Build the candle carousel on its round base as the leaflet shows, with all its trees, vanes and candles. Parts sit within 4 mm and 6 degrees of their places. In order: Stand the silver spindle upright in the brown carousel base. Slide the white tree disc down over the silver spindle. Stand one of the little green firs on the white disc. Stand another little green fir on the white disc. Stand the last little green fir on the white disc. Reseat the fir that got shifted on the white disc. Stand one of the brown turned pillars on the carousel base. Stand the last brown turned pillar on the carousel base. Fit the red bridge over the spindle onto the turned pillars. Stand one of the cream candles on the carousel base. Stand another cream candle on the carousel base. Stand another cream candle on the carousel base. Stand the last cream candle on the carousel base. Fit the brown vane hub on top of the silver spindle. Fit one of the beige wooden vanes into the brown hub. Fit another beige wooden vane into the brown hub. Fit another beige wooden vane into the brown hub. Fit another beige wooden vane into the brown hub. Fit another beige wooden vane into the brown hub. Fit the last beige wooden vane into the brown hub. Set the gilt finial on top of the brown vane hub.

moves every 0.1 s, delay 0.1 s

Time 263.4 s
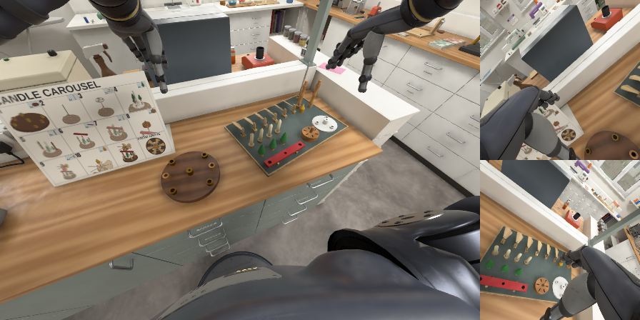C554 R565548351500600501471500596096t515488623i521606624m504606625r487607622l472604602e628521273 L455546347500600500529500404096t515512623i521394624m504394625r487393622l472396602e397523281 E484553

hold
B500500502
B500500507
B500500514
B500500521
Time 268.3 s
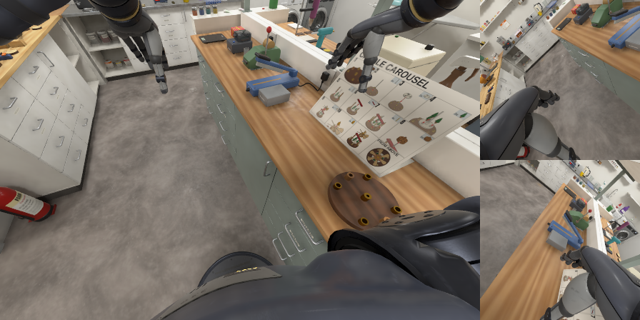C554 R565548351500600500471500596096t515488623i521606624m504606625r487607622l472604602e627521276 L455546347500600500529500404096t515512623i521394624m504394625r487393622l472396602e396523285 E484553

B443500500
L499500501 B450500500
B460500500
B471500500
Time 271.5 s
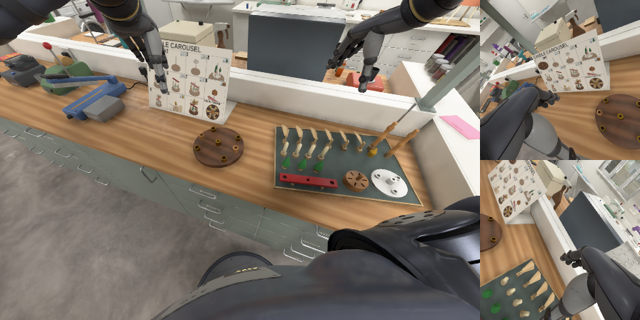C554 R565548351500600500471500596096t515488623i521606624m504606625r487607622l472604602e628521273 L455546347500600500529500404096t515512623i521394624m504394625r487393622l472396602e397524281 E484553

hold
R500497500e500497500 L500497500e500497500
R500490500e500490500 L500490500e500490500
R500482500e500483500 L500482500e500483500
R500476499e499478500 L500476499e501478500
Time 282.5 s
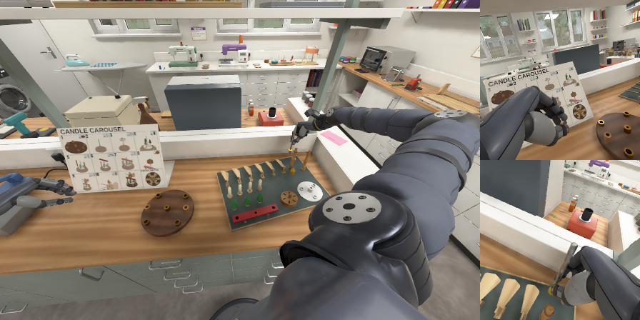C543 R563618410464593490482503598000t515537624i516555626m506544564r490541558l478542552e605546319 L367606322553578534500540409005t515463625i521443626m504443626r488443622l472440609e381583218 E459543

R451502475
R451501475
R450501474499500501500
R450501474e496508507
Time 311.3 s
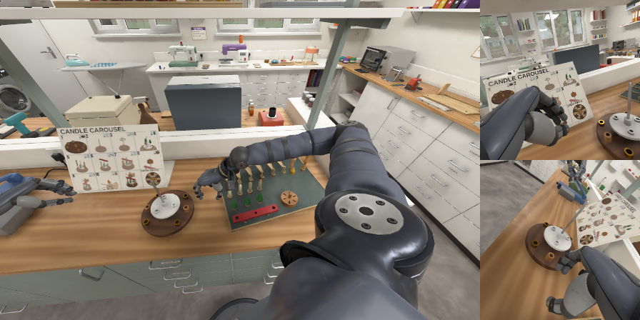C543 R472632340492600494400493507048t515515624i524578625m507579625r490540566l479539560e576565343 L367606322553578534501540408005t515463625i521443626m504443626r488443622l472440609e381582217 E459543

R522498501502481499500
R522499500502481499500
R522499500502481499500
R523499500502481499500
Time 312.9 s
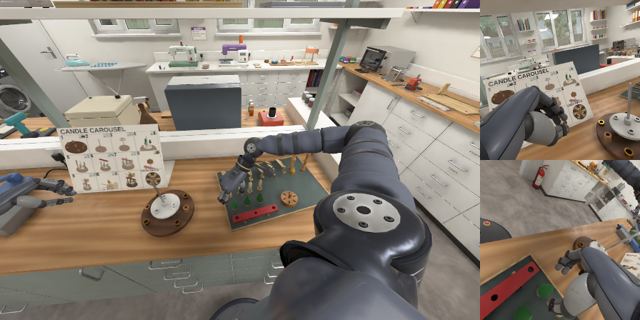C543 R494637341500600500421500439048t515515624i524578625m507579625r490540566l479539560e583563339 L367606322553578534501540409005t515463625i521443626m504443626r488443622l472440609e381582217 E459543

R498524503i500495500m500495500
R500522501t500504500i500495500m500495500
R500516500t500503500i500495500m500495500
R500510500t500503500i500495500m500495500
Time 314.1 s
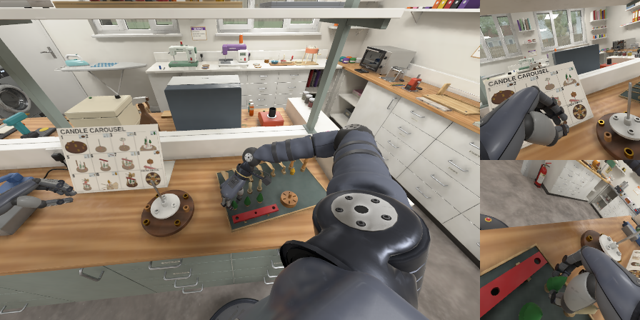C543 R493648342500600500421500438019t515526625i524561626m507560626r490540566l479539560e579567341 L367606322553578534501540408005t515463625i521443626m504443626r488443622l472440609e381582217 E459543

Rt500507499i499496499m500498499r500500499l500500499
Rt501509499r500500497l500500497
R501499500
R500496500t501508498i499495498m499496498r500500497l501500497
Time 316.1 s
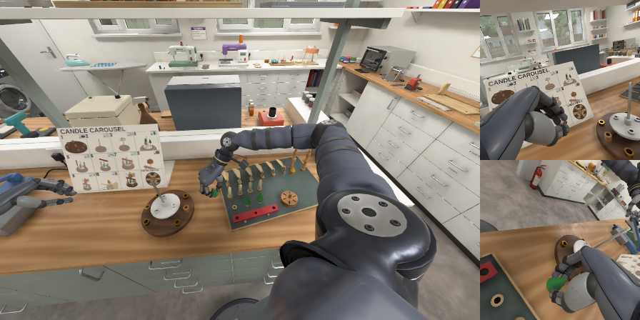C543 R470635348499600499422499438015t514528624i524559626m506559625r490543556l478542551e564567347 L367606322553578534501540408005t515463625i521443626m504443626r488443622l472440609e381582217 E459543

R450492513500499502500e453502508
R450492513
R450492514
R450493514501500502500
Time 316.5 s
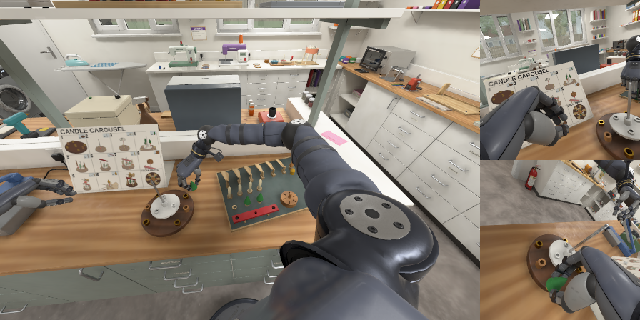C543 R448631354497600499423497437015t514528624i524559626m506559625r490543556l478542551e543569351 L367606322553578534501540408005t515463625i521443626m504443626r488443622l472440609e381582217 E459543

R450492513
R451493509500499502500
R453493501e450497488
R467496482500499502500e474496493
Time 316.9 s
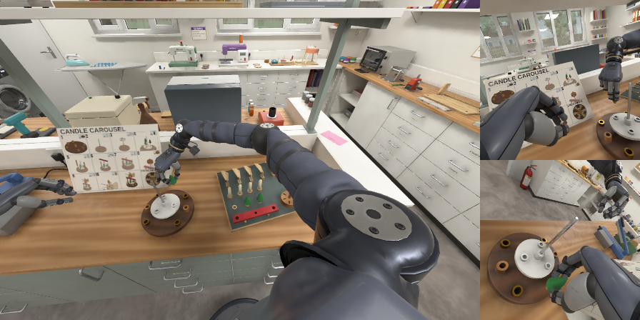C543 R427628358494600498423495436015t514528624i524559626m506559625r490543556l478542551e520571348 L367606322553578534500540408005t515463625i521443626m504443626r488443622l472440609e381582217 E459543

R483500466
R496508469
R501513483
R501511495
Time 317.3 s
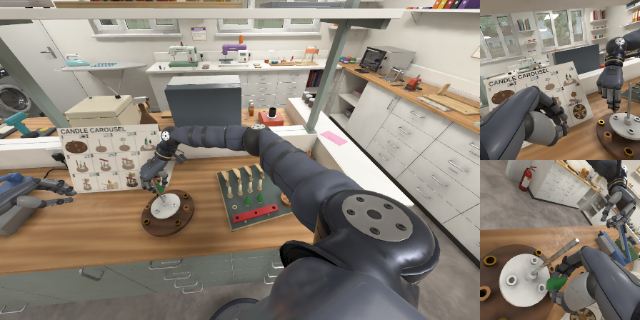C543 R419630347493600499424494435015t514528624i524559626m506559625r490543556l478542551e514571347 L367606322553578535500540409005t515463625i521443626m504443626r488443622l472440609e381582218 E459543

R499505499
hold
hold
hold
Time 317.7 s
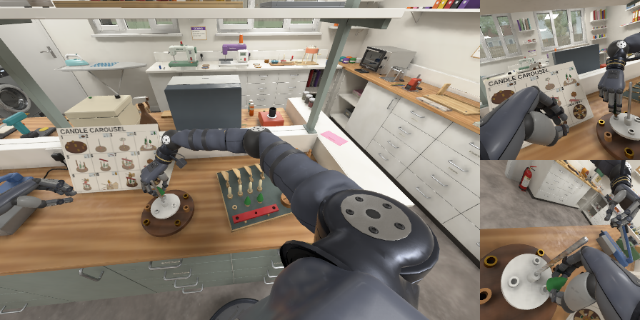C543 R420632346493600498424494436015t514528624i524559626m506559625r490543556l478542551e515572346 L367606322553578534501540408005t515463625i521443626m504443626r488443622l472440609e381582217 E459543

hold
R501500501
hold
hold
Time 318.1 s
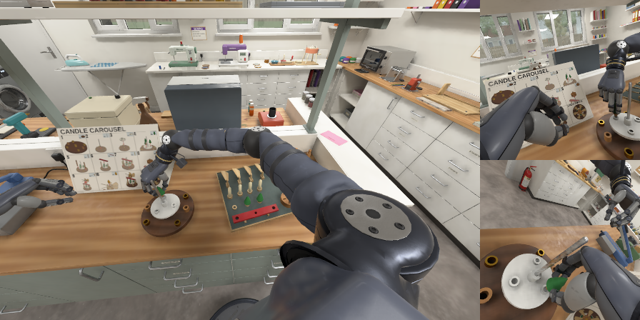C543 R420632347493600498424494436015t514528624i524559626m506559625r490543556l478542551e514572346 L367606322553578534501540408005t515463625i521443626m504443626r488443622l472440609e381582217 E459543

hold
R501500500500500501500
R502502501
R502504501
R500505500
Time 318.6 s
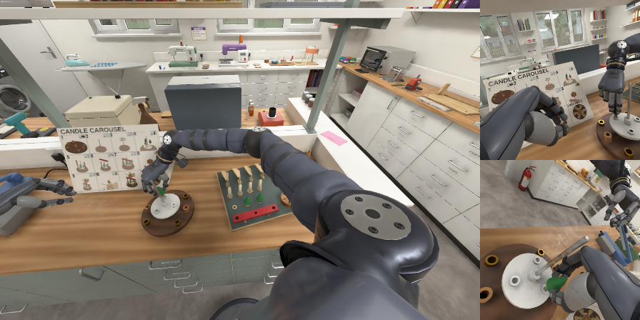C543 R420632347492600498424493436015t514528624i524559626m506559625r490543556l478542551e515572347 L367606322553578534501540408005t515463625i521443626m504443626r488443622l472440609e381582217 E459543

R500506500t502509498m500496498
R500506500
R500505500
R500503500
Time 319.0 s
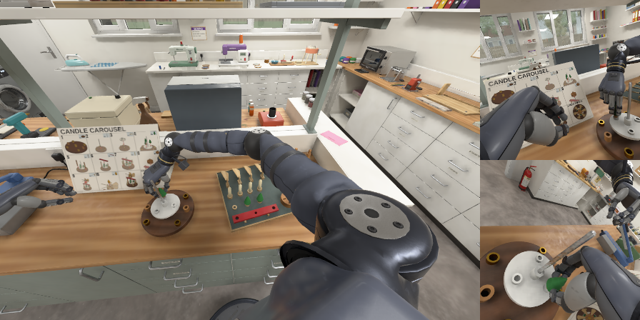C543 R420635347492600498424493436015t515528624i524559626m506559625r490543556l478542551e515574346 L367606322553578534501540408005t515463625i521443626m504443626r488443622l472440609e381582217 E459543

hold
hold
hold
hold
R500500500500499500500t501506499i499496499m500498499
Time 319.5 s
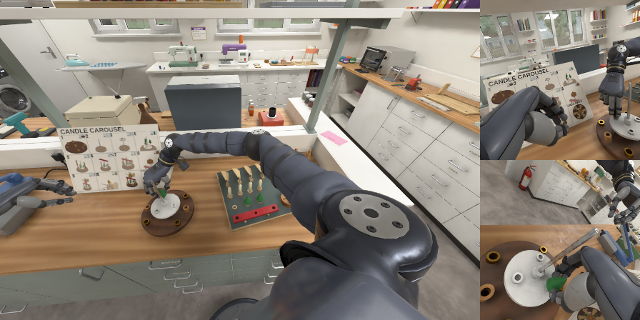C543 R420636347492600498424493436015t515528624i524559626m506559625r490543556l478542551e515574346 L367606322553578534501540408005t515463625i521443626m504443626r488443622l472440609e381582217 E459543

Rt500501500i500499500m500499500
R500500499500499500500t500499500i500501500m500501500
Rt500498500i500502500m500503500
Rt500497500i500504500m500504500
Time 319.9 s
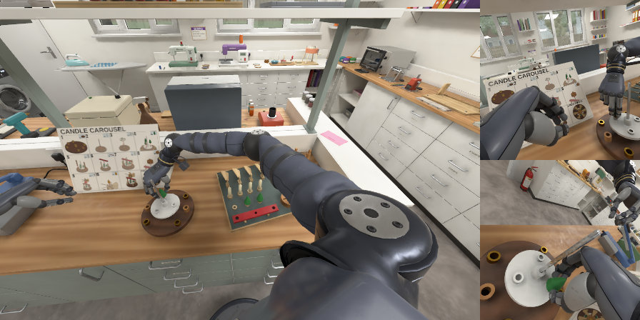C543 R420636347492600498425493434018t515527624i524560626m506559625r490543556l478542551e514574346 L367606322553578534501540408005t515463625i521443626m504443626r488443622l472440609e381582217 E459543

Rt500495500i500507500m500507500r500500501l500500501
Rt500495500i500510500m500510500r500498503l501498503
Rt501498500r500499503l501497504
Rr500498506l500499504
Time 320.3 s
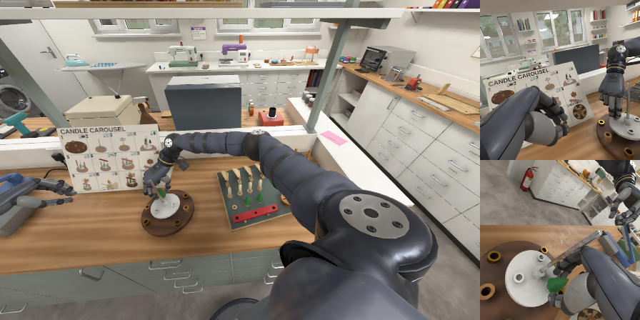C543 R420636347492600498425493434032t514522624i524569626m506569625r490542558l478541553e514575346 L367606322553578534501540408005t515463625i521443626m504443626r488443622l472440609e381582217 E459543

Rl500500503
Rr500500504l500500503
Rr500500502
Rr500500502l500500502
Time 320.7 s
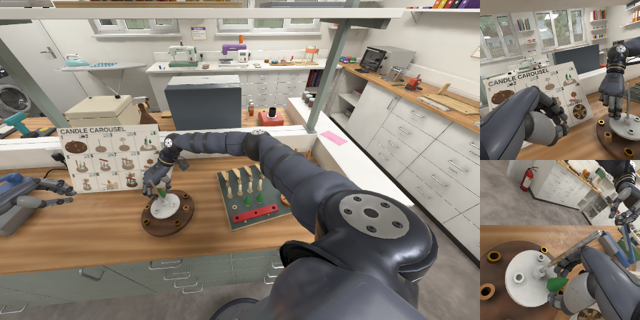C543 R420636347492600498425493434034t515522624i524572626m506571625r490541564l478540557e514575346 L367606322553578534501540408005t515463625i521443626m504443626r488443622l472440609e381582217 E459543

hold
Rr500500502l501500501
hold
hold
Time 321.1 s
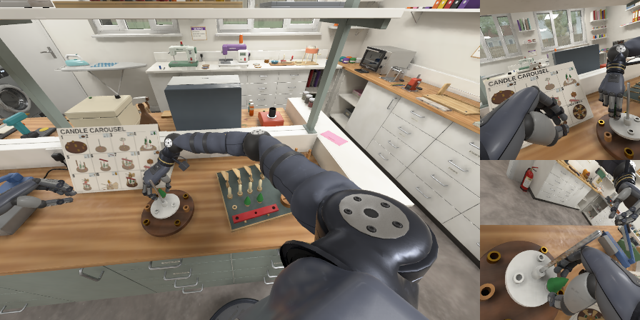C543 R420636347492600498425493434034t515522624i524572626m506571625r490541566l478540559e514575346 L367606322553578534501540408005t515463625i521443626m504443626r488443622l472440609e381582217 E459543

Rl500499501
hold
hold
hold
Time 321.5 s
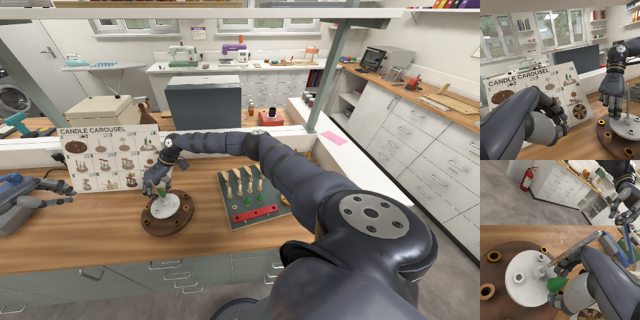C543 R420636347492600498425493434034t515522624i524572626m506571625r490541566l478539560e514574346 L367606322553578534501540408005t515463625i521443626m504443626r488443622l472440609e381582217 E459543

hold
hold
hold
R501489504t500493500i500507499m500508500
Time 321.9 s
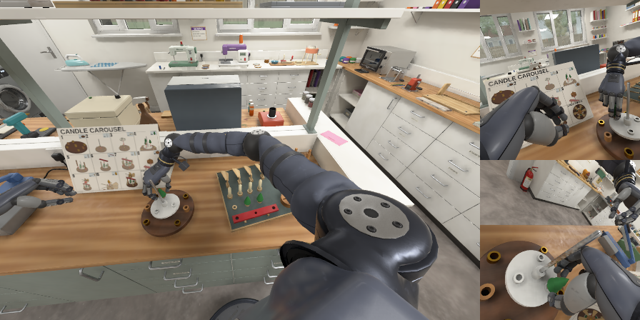C543 R420636347492600498425493434034t515522624i524572626m506571625r490541566l478539560e514575346 L367606322553578534501540408005t515463625i521443626m504443626r488443622l472440609e381582217 E459543

R501479510
R502473523500501500500t500494500
R506474533500501499500i500502500
R521481527500501499500e512486507
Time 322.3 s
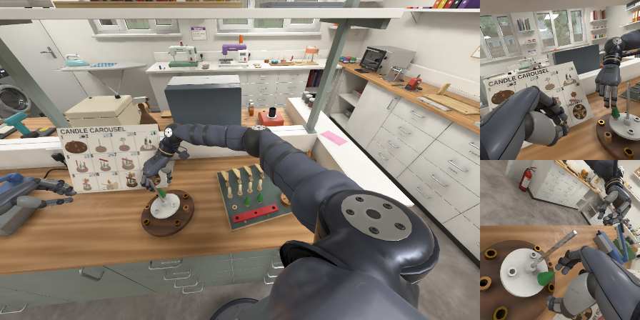C543 R421627354492600498424493435048t515516624i524579625m506579625r490541566l478539560e514571347 L367606322553578535501540409005t515463625i521443626m504443626r488443622l472440609e381582218 E459543

R537490515500501499500
R548499502500502499500
R551503494500502499500
R552505490500501498500
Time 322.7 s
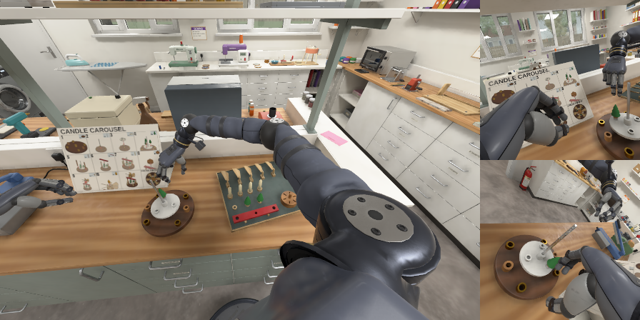C543 R437624359494600499423494437049t515515624i524579625m506579625r490541566l478539560e527568350 L367606322553578534501540408005t515463625i521443626m504443626r488443622l472440609e381582217 E459543

R551505490500501498500e552495501
R550505490e549494498
R550504490500501499500
R551505490500501498500
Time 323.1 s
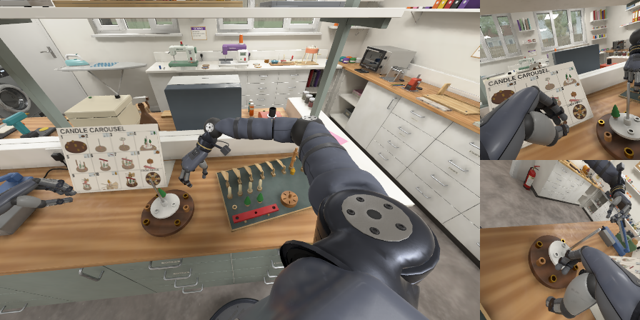C543 R459625355495600500422496438049t515515624i524579625m506579625r490541566l478539560e550566351 L367606322553577534501540408005t515463625i521443626m504443626r488443622l472440609e381582217 E459543

R551505490
R550505490499501499500
R550505491500502498500
R550505491
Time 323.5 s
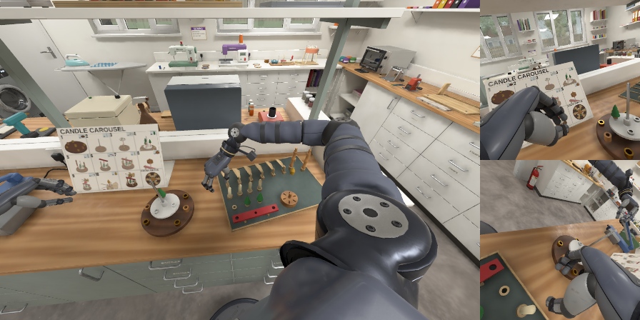C543 R481628351497600500420498440049t515515624i524579625m506579625r490541566l478539560e571564345 L367606322553578534500540409005t515463625i521443626m504443626r488443622l472440609e381582217 E459543

R550506490
R548508491499501499500
R543511492499501498500
R528515495500501498500
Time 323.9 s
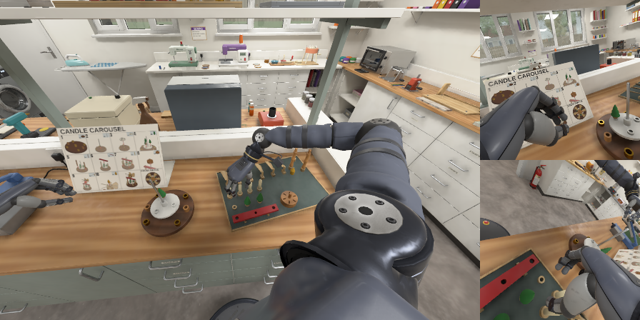C543 R503631347499600500419499441049t515515624i524579625m506579625r490541566l478539560e588560336 L367606322553578534500540409005t515463625i521443626m504443626r488443622l472440609e381582217 E459543

R512517498
R503511499
R500504500
hold
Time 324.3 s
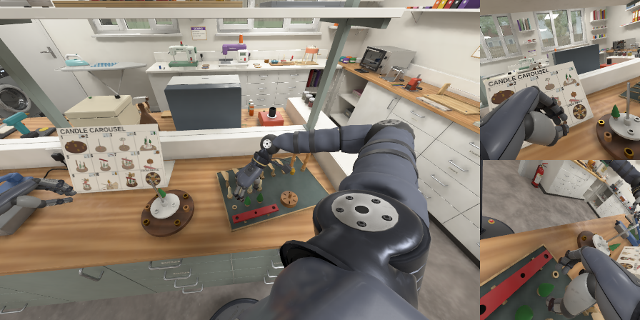C543 R508636346500600500419500441049t515515624i524579625m506579625r490541566l478539560e593559333 L367606322553578534501540408005t515463625i521443626m504443626r488443622l472440609e381582217 E459543

hold
hold
hold
R499500500
R498500500
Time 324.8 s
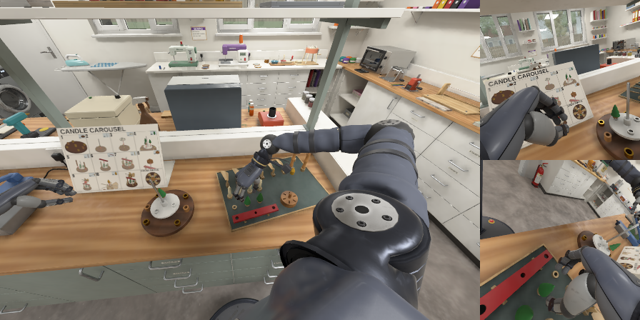C543 R508636346500600500419500441049t515515624i524579625m506579625r490541566l478539560e592559333 L367606322553578534501540408005t515463625i521443626m504443626r488443622l472440609e381582217 E459543

hold
hold
hold
R500510501t500506500i500495500m500495500
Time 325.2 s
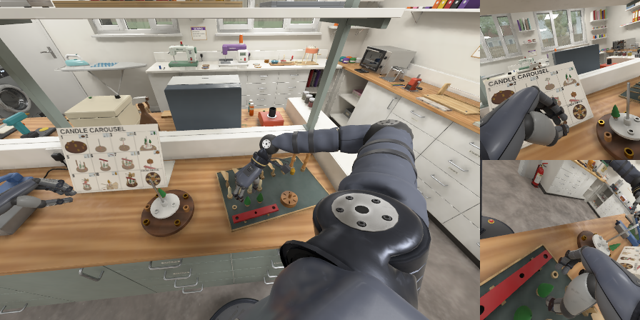C543 R508636346500600500419500441049t515515624i524579625m506579625r490541566l478539560e592559333 L367606322553578534501540408005t515463625i521443626m504443626r488443622l472440609e381582217 E459543

R500520501
R500524501i500495500m500495500
R500522500t500504500i500495500m500495500
R500516500t500504500i500495500m500495500
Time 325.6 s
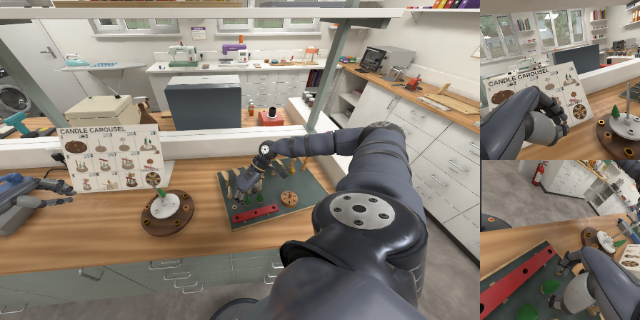C543 R507644346500600500419500441038t515521624i524574625m506574625r490541566l478539560e590561334 L367606322553578534501540408005t515463625i521443626m504443626r488443622l472440609e381582217 E459543

R500510500t500504500i500495500m500496500
R500505499t500504500i500495500m500496500
Rt500504500i500496500m500496500
R500500500t500505500i500495500m500496500
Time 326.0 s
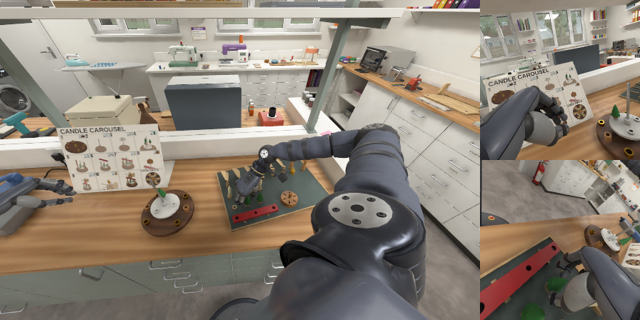C543 R508648346500600500419500441027t515525625i524567625m506568625r490541566l478539560e589563335 L367606322553578534501540408005t515463625i521443626m504443626r488443622l472440609e381582217 E459543

Rt500505500i500495500m500496500
Rt499500500i500495500m500496500
Ri500495500m500496500
Ri499500500m500495500
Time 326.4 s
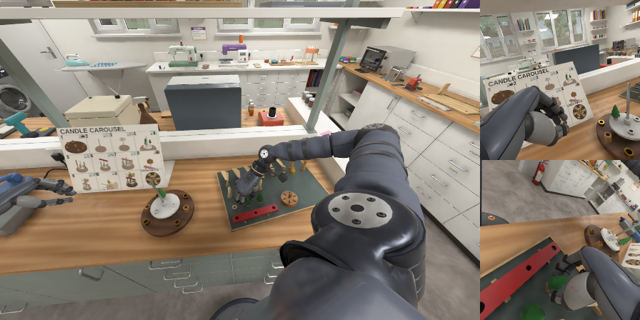C543 R507648346500600500419500441020t515527625i524562626m506563625r490541566l478539560e589563335 L367606322553578534501540408005t515463625i521443626m504443626r488443622l472440609e381582217 E459543

Rm500495500
Rt500503500i499500500m501500500
Rt501508498i500496499m500499499r500500499l501500499
R500498500r500500497l501500497
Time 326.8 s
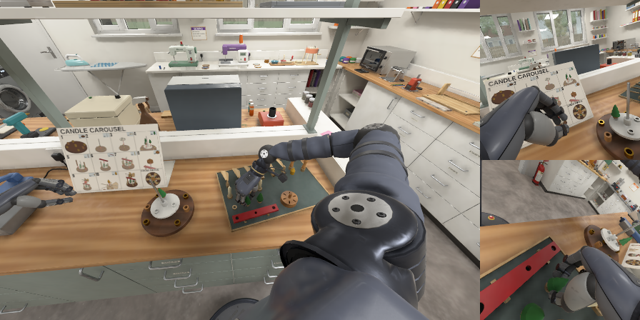C543 R507648346500600500419500441020t515527625i523562626m506561626r490541566l478539560e589563335 L367606322553578534501540408005t515463625i521443626m504443626r488443622l472440609e381582217 E459543

R500495500i500496499m500497499
R500490500t500505499i499496499m500496498r500500497l500500497
R500484500t500505499r500500497
R500480499t500506499r500500497l500501498
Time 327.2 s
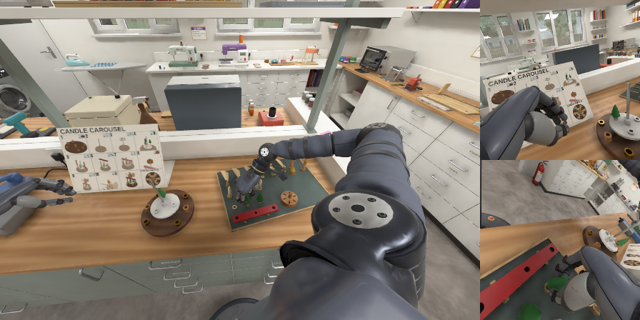C543 R507645346500600500419500441016t515529624i524560625m506561625r490540563l479539556e589562335 L367606322553578534501540408005t515463625i521443626m504443626r488443622l472440609e381582217 E459543

R500481500r500500497l501501498
R500488500r500501498
Rr500501498l500501498
Rt501507498
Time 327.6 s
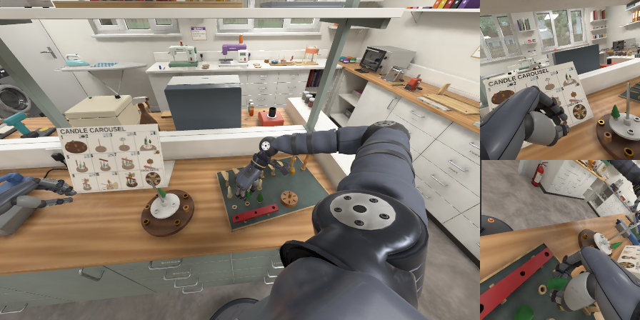C543 R507639346500600500419500441016t515529624i523560625m506561625r490541560l479540554e591560334 L367606322553578534501540409005t515463625i521443626m504443626r488443622l472440609e381582218 E459543

Rm500496498r500501498
R499500499500501500500i500496499l500501499
R494497499500505500500m500495498
R488495499500509500500t501508498r499501499
R481495498500513500500
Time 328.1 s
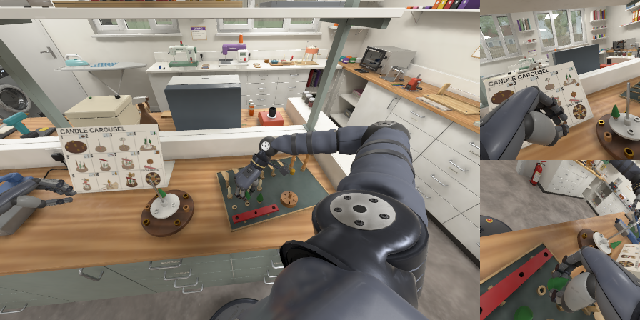C543 R506638346500600500417500444016t515529624i524559625m506561625r490542558l478541552e591560334 L367606322553578534500540408005t515463625i521443626m504443626r488443622l472440609e381582217 E459543

R477496497500517500500l500500499e495497505
R475496497500518500500r500500499e494498505
R475496498501519500500
R476497497501519500500
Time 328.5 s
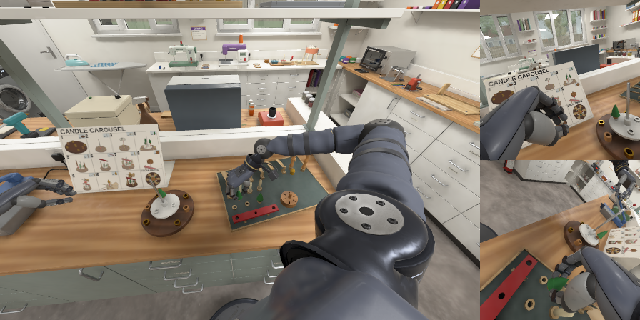C543 R497636345500600500407500464016t515529624i524559625m507561625r490543557l478541552e589560335 L367606322553578534500540408005t515463625i521443626m504443626r488443622l472440609e381582217 E459543

R476496497500519500500t501509498r500501499
R476496497500519500500i499496499
R475497497500518500500
R475497497500518500500
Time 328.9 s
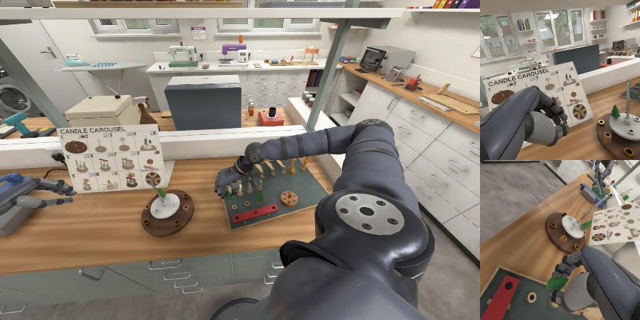C543 R487635344501600501400501492016t515529624i524559625m507561625r490543556l478541551e585562338 L367606322553578534501540408005t515463625i521443626m504443626r488443622l472440609e381582217 E459543

R475496497500519500500
R475496498500519500500
R475497498501519500500
R475497498501519500500
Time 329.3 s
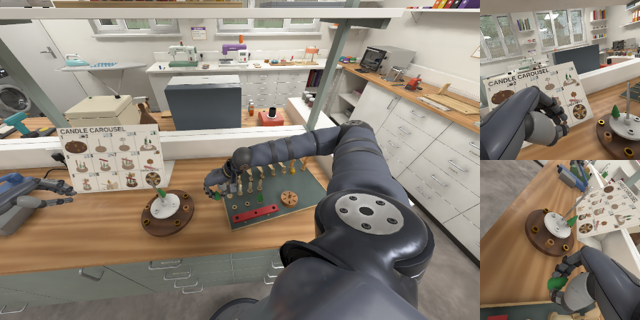C543 R476633343501600500402501519016t515529624i524559625m507561625r490543556l478541551e577565343 L367606322553578534500540408005t515463625i521443626m504443626r488443622l472440609e381582217 E459543

R475496497500519500500e471510510
R475496497500519500500e468508510
R475497498500519500500
R475497498500519500500
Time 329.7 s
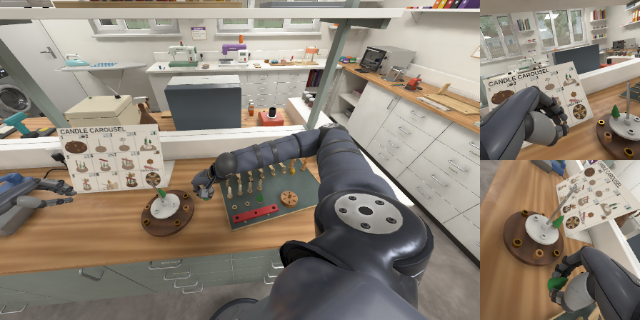C543 R465632342501600500411501545016t515529624i524559625m507561625r490543556l478541551e564570347 L367606322553578534500540408005t515463625i521443626m504443626r488443622l472440609e381582217 E459543

R475497497501519499500
R475496497501519499500
R475496497500518500500
R475496497500518500500
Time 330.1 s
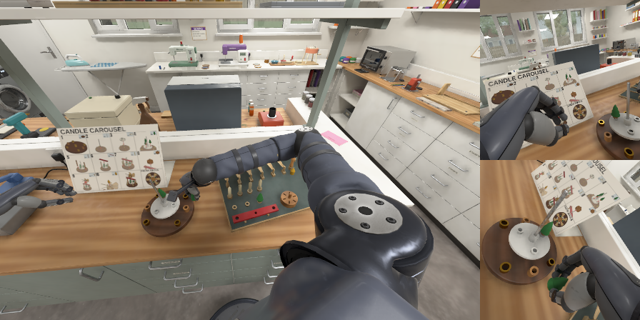C543 R454631341502600500427501569016t515529624i524559625m507561625r490543556l478541551e548575349 L367606322553578534501540408005t515463625i521443626m504443626r488443622l472440609e381582217 E459543

R476497498501519500500
R476497498501519500500e459504497
R476497497500518500500
R477498497500518499500
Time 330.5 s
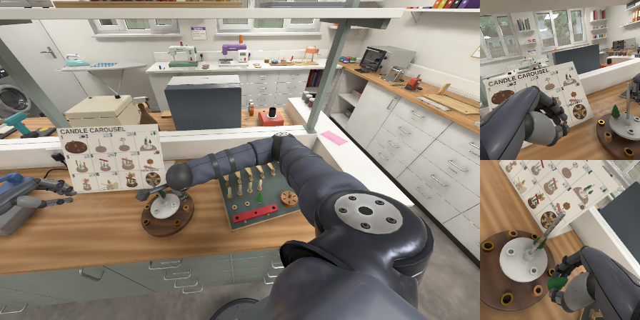C543 R443629340501600500449501586016t515529624i524559625m507561625r490543556l478541551e531578348 L367606322553578534501540408005t515463625i521443626m504443626r488443622l472440609e381582217 E459543

R479500497501517499500
R485506498501511500500
R492512499500505500500
R497510500
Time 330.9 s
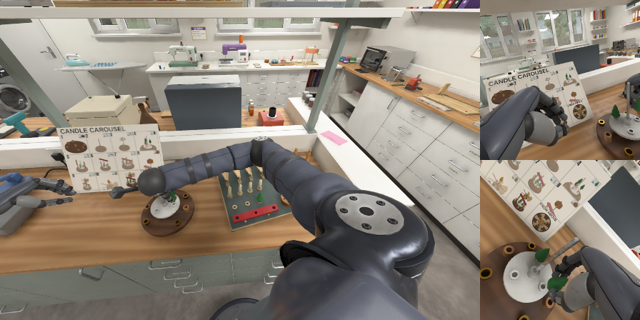C543 R435630339502600500471501596016t515529624i524559625m507561625r490543556l478541551e517580345 L367606322553578534501540408005t515463625i521443626m504443626r488443622l472440609e381582217 E459543

hold
hold
hold
R500500499501500500500
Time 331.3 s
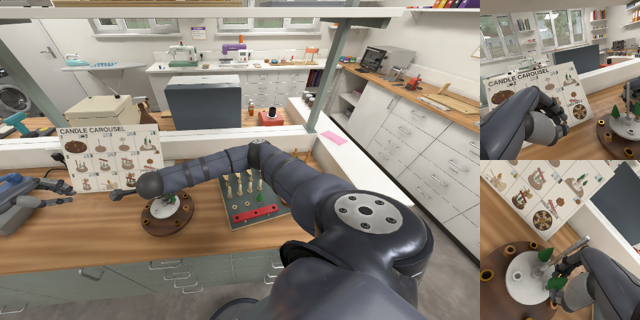C543 R433632339502600499472501596016t515529624i524559625m507561625r490543556l478541551e515582344 L367606322553578534500540408005t515463625i521443626m504443626r488443622l472440609e381582217 E459543

R500500498504500500500t502508499m499494498
R499500497506500499500
R499502498505500499500
R499504499
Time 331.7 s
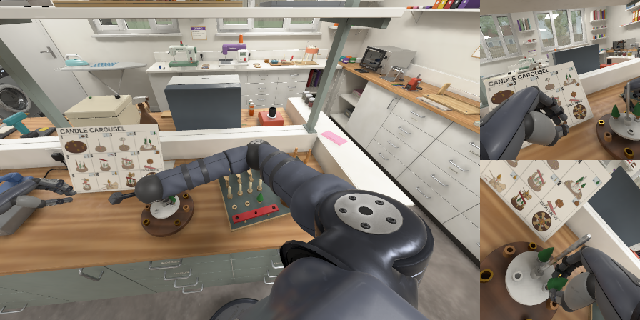C543 R433632338503600504472497596016t516529625i524559625m506560625r490543556l478541551e514582343 L367606322553578534501540408005t515463625i521443626m504443626r488443622l472440609e381582217 E459543

R500505500
R501506500
R501505500
R500503500t500509498
